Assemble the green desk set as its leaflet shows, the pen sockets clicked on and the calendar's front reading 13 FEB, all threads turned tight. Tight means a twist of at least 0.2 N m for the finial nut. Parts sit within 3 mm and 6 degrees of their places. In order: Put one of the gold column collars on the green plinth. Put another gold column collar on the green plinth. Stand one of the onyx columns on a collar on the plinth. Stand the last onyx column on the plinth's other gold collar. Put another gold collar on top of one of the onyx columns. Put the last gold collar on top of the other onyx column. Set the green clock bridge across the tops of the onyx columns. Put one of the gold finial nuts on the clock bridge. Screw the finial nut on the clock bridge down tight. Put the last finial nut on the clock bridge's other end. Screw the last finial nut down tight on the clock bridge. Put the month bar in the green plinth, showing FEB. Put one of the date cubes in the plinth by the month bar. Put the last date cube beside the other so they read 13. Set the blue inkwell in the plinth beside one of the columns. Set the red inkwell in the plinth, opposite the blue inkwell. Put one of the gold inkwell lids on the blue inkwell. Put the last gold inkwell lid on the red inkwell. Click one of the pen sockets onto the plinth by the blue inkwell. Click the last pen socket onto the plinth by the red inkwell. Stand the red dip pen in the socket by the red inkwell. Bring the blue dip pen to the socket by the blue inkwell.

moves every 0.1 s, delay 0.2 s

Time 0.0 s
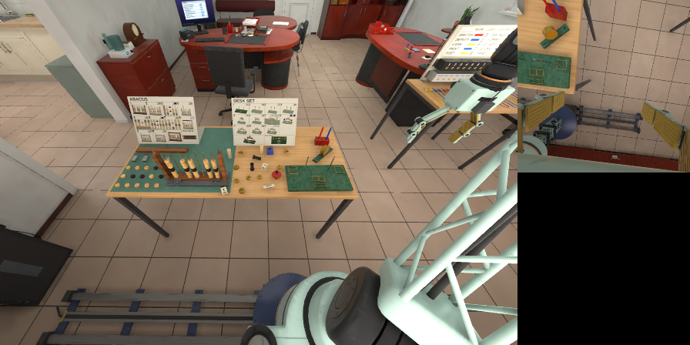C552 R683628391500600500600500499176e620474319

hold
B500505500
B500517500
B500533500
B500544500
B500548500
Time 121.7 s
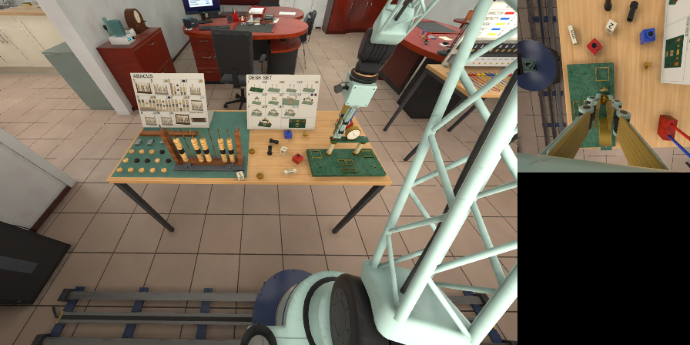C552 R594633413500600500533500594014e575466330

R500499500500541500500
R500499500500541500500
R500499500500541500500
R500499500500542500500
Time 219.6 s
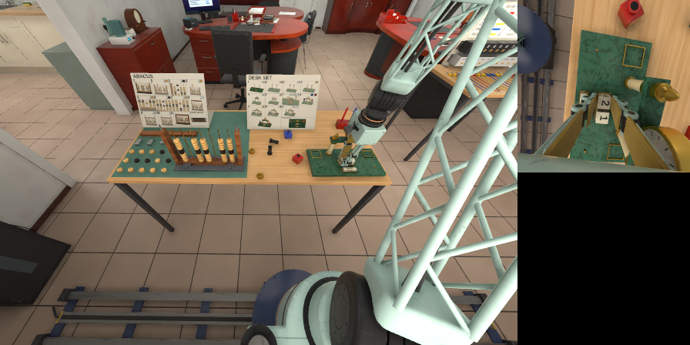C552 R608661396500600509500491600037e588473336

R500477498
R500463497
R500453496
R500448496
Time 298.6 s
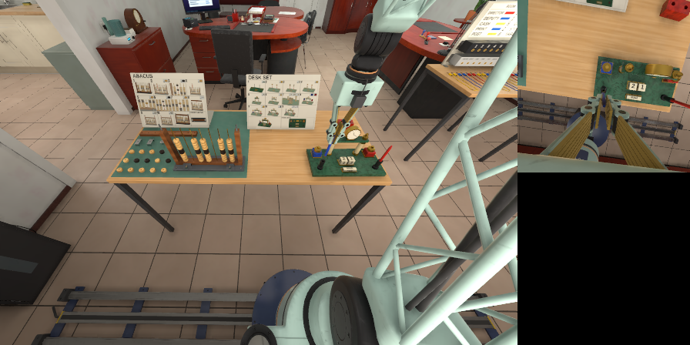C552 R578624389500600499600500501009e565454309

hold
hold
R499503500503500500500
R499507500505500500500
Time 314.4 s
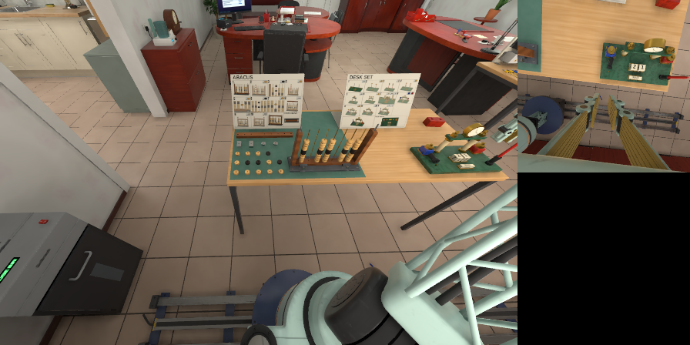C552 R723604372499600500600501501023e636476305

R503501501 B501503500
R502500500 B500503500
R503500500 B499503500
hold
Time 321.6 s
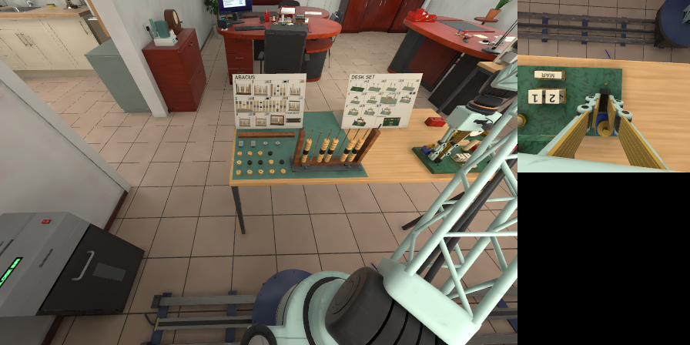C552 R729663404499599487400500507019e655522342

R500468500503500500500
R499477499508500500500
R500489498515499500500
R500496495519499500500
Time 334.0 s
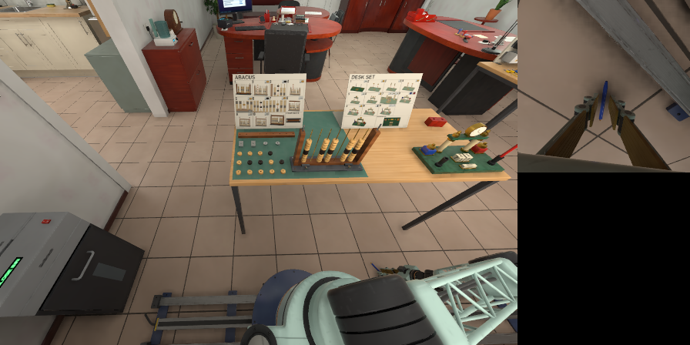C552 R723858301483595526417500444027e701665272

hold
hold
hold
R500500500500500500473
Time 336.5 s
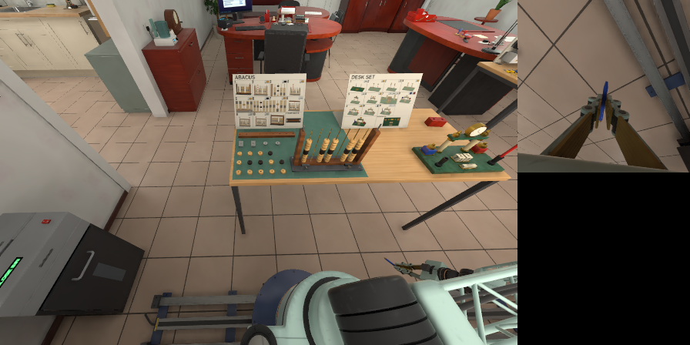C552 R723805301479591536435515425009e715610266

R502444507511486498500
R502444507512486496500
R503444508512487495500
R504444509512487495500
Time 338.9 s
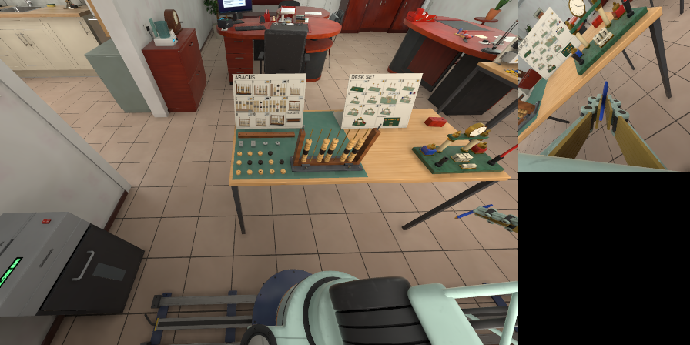C552 R734667328489556582569563465009e690514254

R502451527512489480500
R500454532511488480500
R499462535511488482500
R498471537510489483500
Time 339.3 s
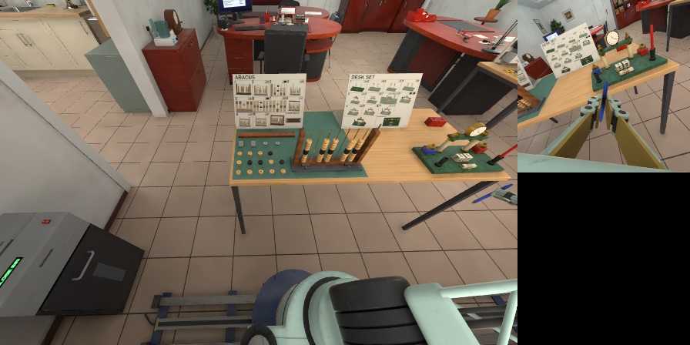C552 R736645337492548588589543485009e682503257

R497480538510490485500
R495485539510490486500
R495490539510491487500
R493494540509491488500
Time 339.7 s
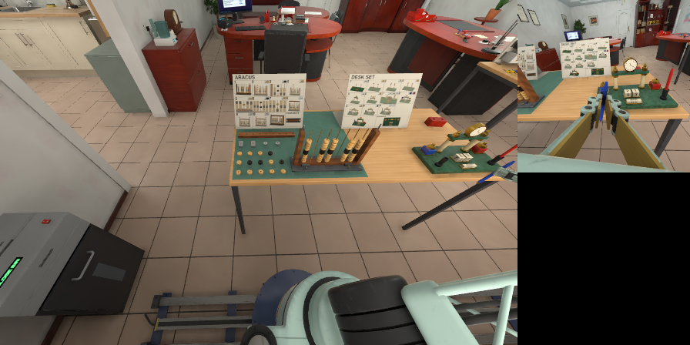C552 R735631354488538591598517506009e679502266

R493498540507494491500
R493501541504497495500
R493504540
R493506538
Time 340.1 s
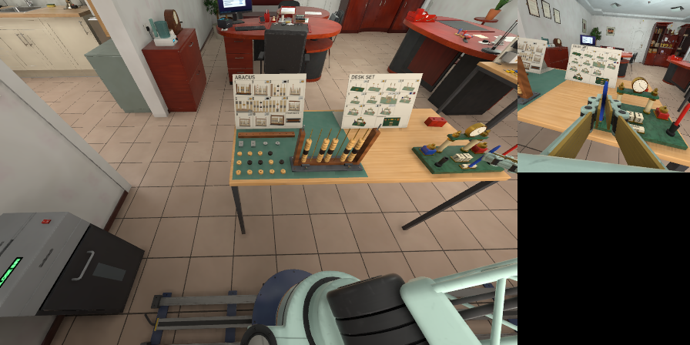C552 R733629369482532593598502518009e681505274

R494505531
R495503522
R497501511
hold
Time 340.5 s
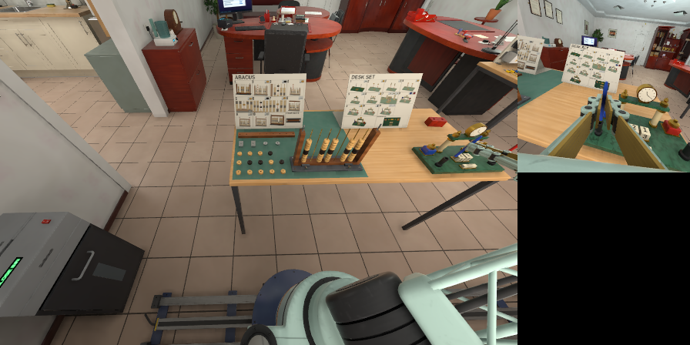C552 R730631384482531593598500519009e680508284

hold
hold
R500505501
R500510501
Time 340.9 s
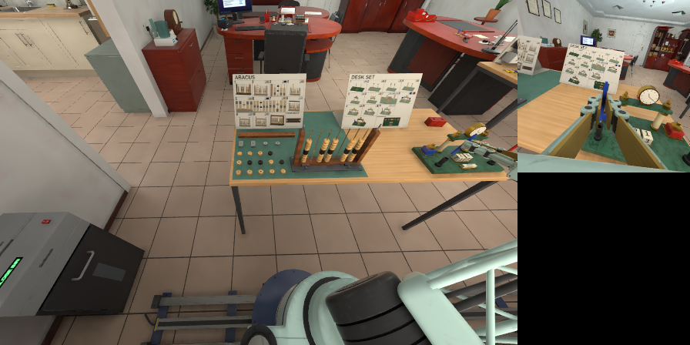C552 R729631387483531594598500518009e679508286

R501512501
R500510500
R500509499
R500510500
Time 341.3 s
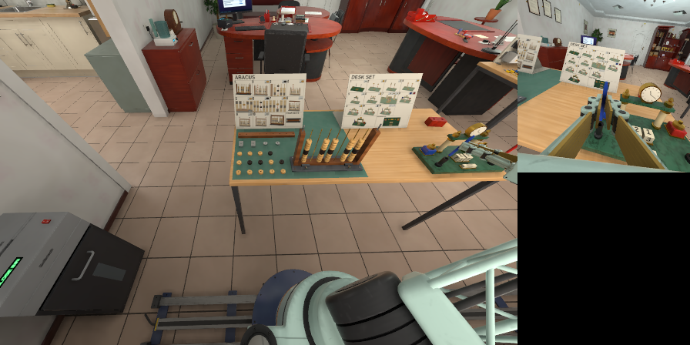C552 R729635387482531594598500519009e681512287

R500516500
R500521500
R500519500
R500513500
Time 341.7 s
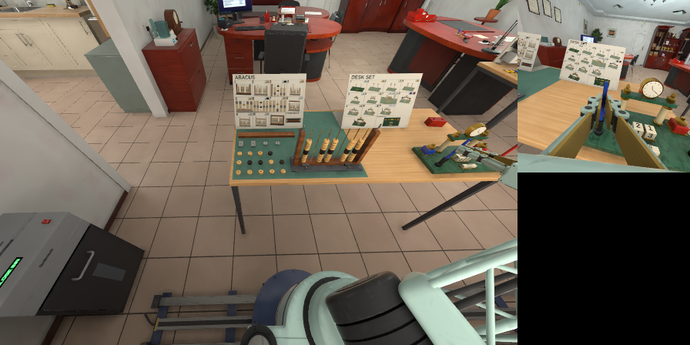C552 R729641387482531593598500519009e684516288

hold
R500502500
hold
hold
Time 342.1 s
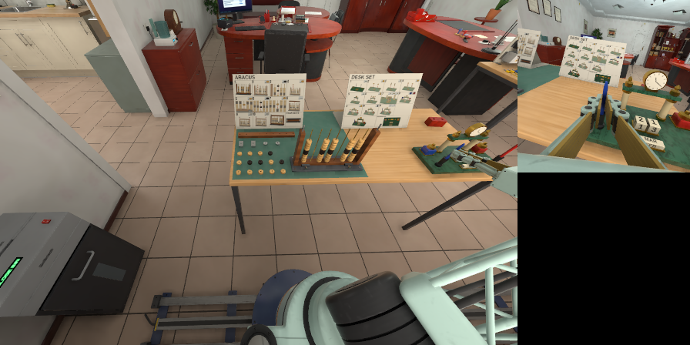C552 R729645387483530594598500518009e686518288

R500500500500500500517
hold
hold
hold
hold
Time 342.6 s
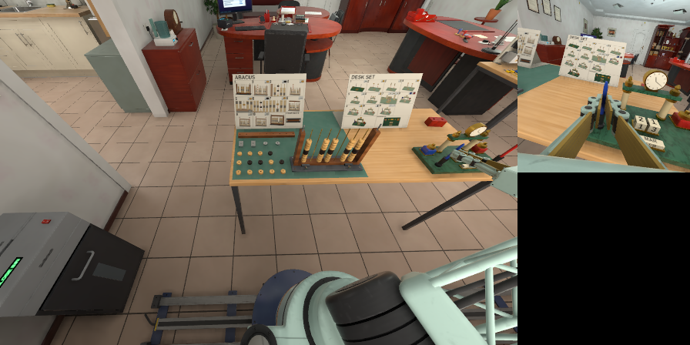C552 R729645387483531594598500518009e686518288

hold
R501498494
R503495485
R505491474
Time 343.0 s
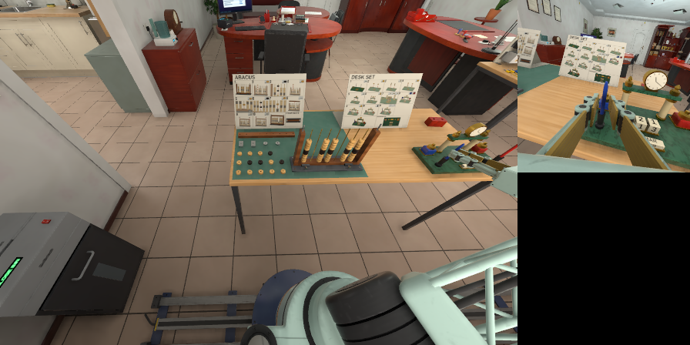C552 R729645387483531594598500518026e686518288

R506489468
R506485466500500500524
R506480467
R506472469
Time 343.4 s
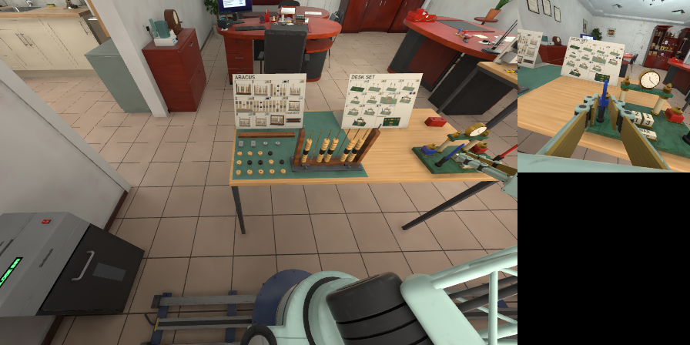C552 R731641376483531594598500517026e685514279

R506464470
R505459472
R505458475
R504464481
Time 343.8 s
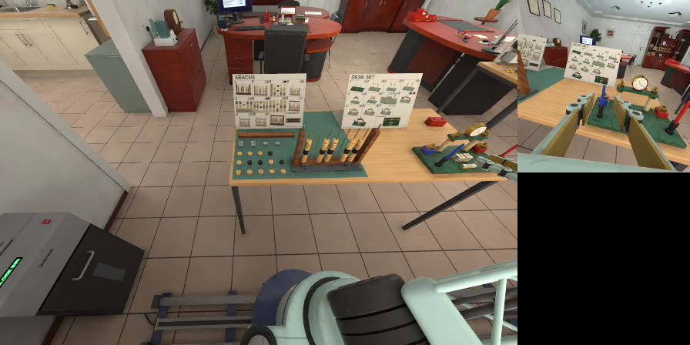C552 R733631364484531594599500517050e682507271

R503474486
R501486493
R500495498
hold
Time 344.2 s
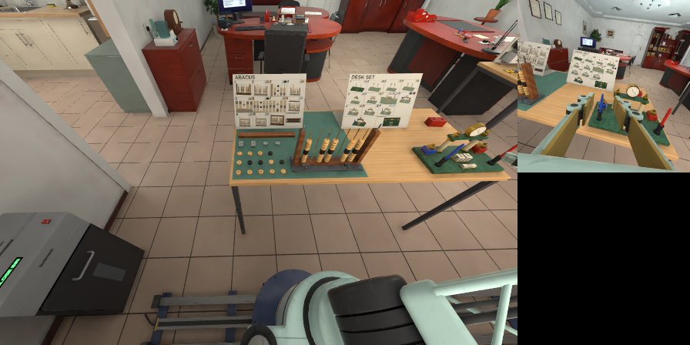C552 R735615355484532593598500517050e676496264

hold
hold
hold
hold
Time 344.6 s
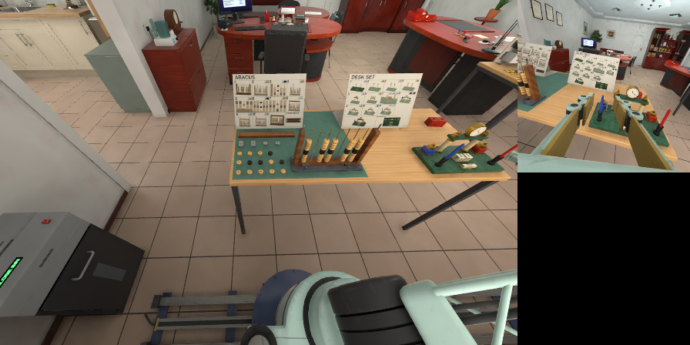C552 R735615354483531594598500518050e676497263

hold
hold
hold
hold
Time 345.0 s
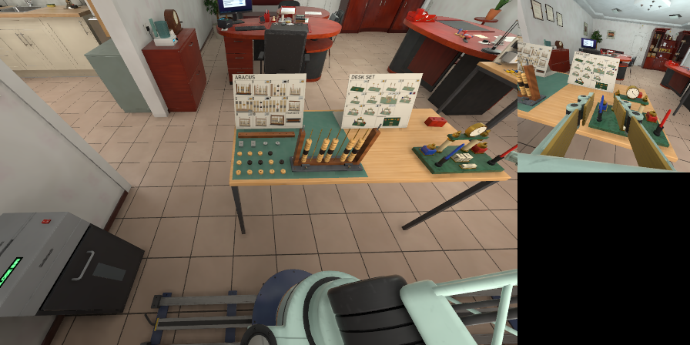C552 R735615355483531594598500518050e676497263

hold
hold
hold
hold
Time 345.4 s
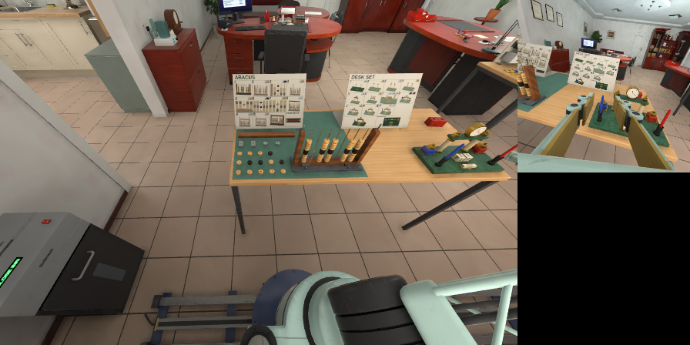C552 R735615355483531594598500518050e676497263

done
